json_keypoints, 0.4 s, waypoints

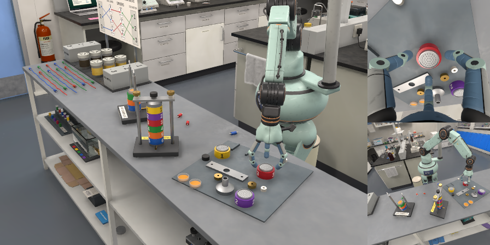R 398 422 62, 0 0 -100, 61 79 1, 71, tips 0 -44 146, 38 22 147, -38 22 147. Base. Camera 1167 1334 783, -40 -81 -44, -89 45 -2
{"arm": {"points": [397.5, 421.7, 181.9, 370.2, 386.0, 61.6, 426.0, 458.4, 62.2], "thumb": [0.0, -43.8, 146.4], "index": [37.8, 22.1, 146.5], "middle": [-37.7, 21.7, 146.8]}, "base": [0.0, 0.0, 0.000]}

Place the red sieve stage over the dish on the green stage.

{"arm": {"points": [397.6, 420.8, 152.6, 370.4, 384.6, 32.3, 425.9, 458.0, 32.9], "thumb": [0.0, -44.1, 146.5], "index": [38.2, 22.2, 146.5], "middle": [-38.5, 22.1, 146.7]}}
